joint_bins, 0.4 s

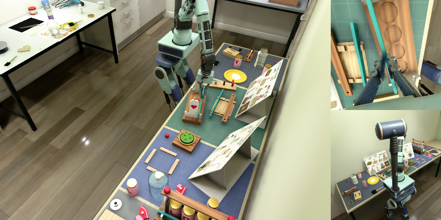R joints 50 37 7 116 -10 27 -141, 339 -304 98, 0 0 -100, -96 -26 0, 8. Torso joints 384. Base. Camera 707 -1482 1141, -34 63 -70, 87 49 1

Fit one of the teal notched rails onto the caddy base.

127 132 127 128 127 124 129 0 128 128 128 128
